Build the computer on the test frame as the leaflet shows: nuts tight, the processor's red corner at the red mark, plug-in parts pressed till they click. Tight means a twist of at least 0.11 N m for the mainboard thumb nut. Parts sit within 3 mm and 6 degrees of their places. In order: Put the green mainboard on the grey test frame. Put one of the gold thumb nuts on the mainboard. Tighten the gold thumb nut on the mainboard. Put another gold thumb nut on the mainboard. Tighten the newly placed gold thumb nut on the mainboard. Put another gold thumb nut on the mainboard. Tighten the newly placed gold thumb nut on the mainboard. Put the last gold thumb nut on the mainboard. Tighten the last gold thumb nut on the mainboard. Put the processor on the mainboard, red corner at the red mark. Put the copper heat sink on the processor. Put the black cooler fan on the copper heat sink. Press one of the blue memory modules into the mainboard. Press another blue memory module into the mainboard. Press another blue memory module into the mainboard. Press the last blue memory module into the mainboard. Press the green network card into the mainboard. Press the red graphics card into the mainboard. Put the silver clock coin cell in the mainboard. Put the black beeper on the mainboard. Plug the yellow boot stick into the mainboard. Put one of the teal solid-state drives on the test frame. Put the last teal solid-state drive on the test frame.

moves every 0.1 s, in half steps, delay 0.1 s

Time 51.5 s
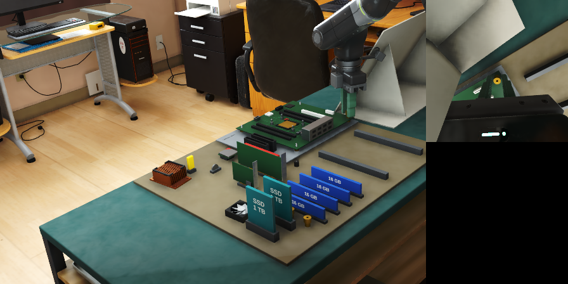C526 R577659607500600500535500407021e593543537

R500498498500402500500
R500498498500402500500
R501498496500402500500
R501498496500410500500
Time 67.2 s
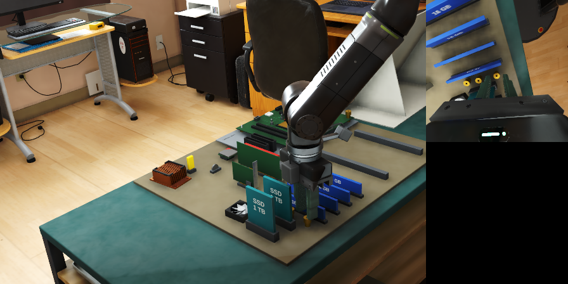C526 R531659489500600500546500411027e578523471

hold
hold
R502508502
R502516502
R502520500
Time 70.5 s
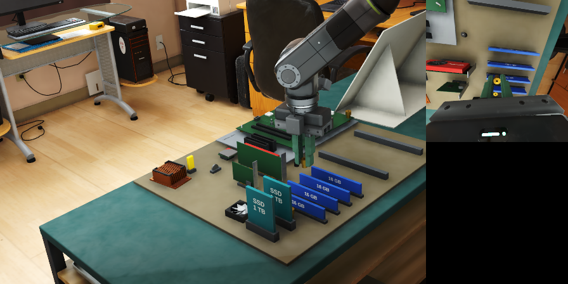C526 R535648524500600499583499444015e585521486

R513500588502462500500
R513498590502462500500
R513498590500462500500
R513498588500462500500
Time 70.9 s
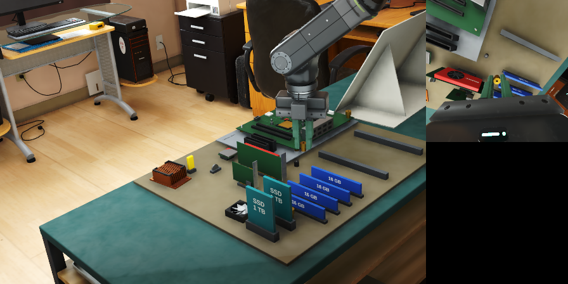C526 R537648544500600500595500470015e583524496

R513498588502462500500
R513498588502462500500
R513498588500464500500
R511498587500464500500
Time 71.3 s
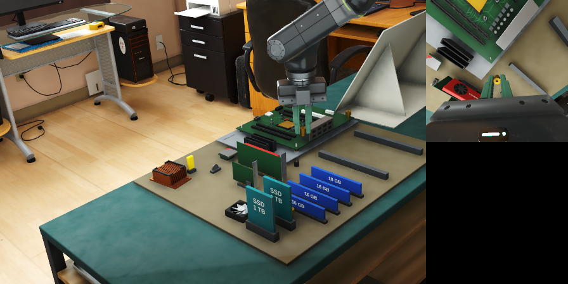C526 R540648563500600500600500499015e582529507

R511498587502462500500
R513498588502462500500
R513498590502462500500
R511498589500462500500
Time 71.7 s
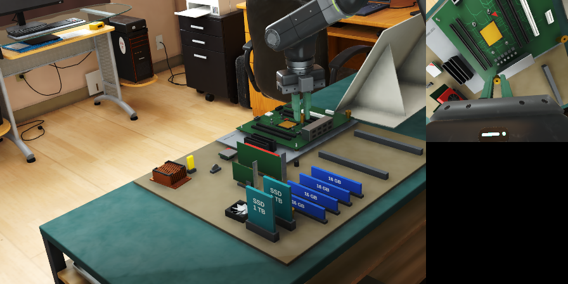C526 R542648583500600500596500527015e581535518

R511498587500462500500
R513498588502462500500
R513498588502464500500
R512498585502464500500
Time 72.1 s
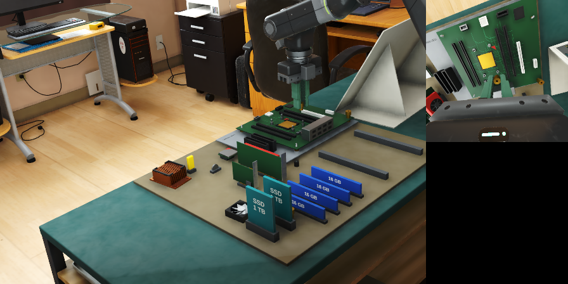C526 R545648603500600500584500554015e580544530

R511500587502462500500
R511498587500462500500
R512498583500464500500
R509500565502466500500
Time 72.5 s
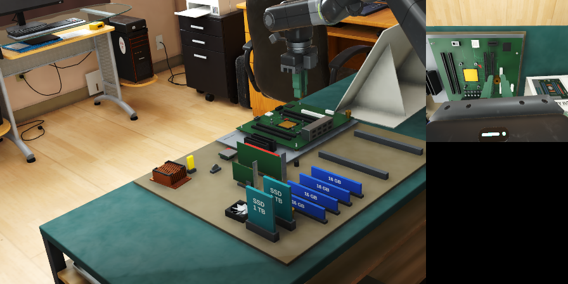C526 R547648623500600499566500576015e579556543

R506502548502470500500
R505512539502480500500
R506526536500490500500
R504532523
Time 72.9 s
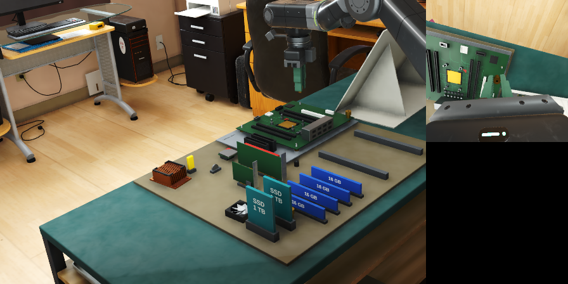C526 R549649636500600500548500588015e579568551

R501530508
R500516500502500500500
hold
hold
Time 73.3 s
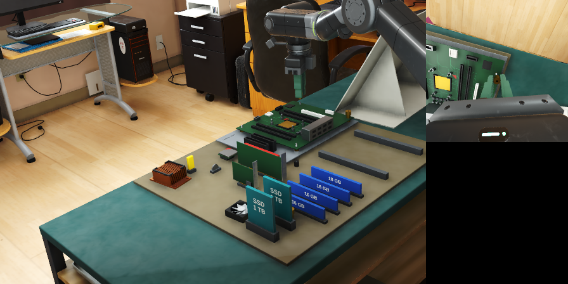C526 R549655639500600500546500589015e578574554

hold
hold
R499498496
hold
R499496496
